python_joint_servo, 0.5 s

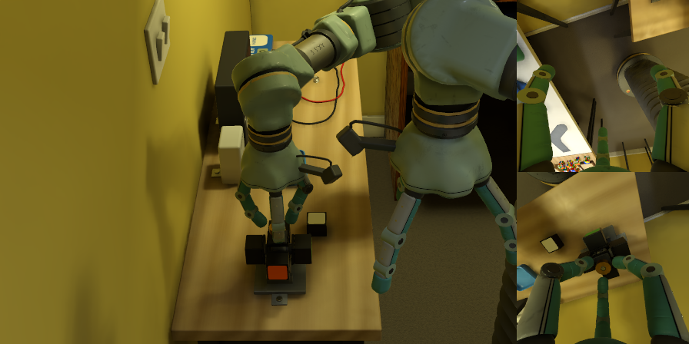R joints 78 8 -71 56 -150 119 163, 622 -64 111, 0 0 -100, 93 37 0, 33, tips 0 -24 147, 21 13 146, -21 13 146. L joints 111 41 -96 94 -114 119 -77, 512 230 305, 0 0 -100, 0 -100 0, 142, tips 0 82 147, 71 -41 147, -71 -41 147. Torso joints 354. Camera 783 786 862, -13 -79 -60, -97 21 -7
right.servo_j([1.355, 0.139, -1.245, 0.972, -2.620, 2.078, 2.839])
right.gripper.move(0.033)
right.move_thumb(0.000, -0.024, 0.147)
right.move_index(0.021, 0.013, 0.146)
right.move_middle(-0.021, 0.013, 0.146)
left.servo_j([1.945, 0.708, -1.679, 1.633, -1.989, 2.082, -1.351])
left.gripper.move(0.142)
left.move_thumb(0.000, 0.082, 0.147)
left.move_index(0.071, -0.041, 0.147)
left.move_middle(-0.071, -0.041, 0.147)
torso.move(0.354)

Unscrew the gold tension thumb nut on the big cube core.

right.servo_j([1.343, 0.137, -1.243, 0.967, -2.623, 2.064, 2.843])
right.gripper.move(0.027)
right.move_thumb(0.000, -0.019, 0.147)
right.move_index(0.017, 0.011, 0.146)
right.move_middle(-0.017, 0.011, 0.146)
